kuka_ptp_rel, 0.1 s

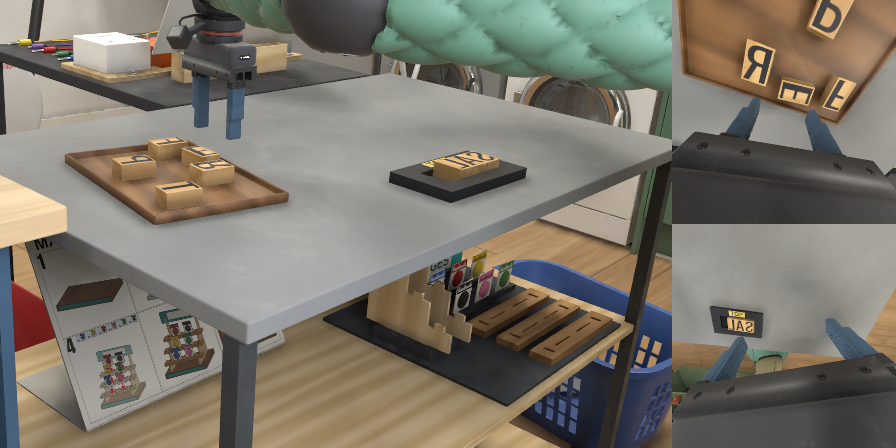R joints 126 63 -107 114 -70 97 -130, 657 -353 314, 0 0 -100, 0 -100 0, 110. L joints 94 22 -97 77 -85 85 120, 915 24 69, -1 0 -100, 91 -41 -1, 64. Torso joints 549. Base. Camera 330 1151 404, 31 -88 -35, -93 -36 8

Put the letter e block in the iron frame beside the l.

L: PTP_REL {A1 -0.35, A2 -0.25, A3 -0.08, A4 -0.96, A5 -0.17, A6 -0.24, A7 -0.68}
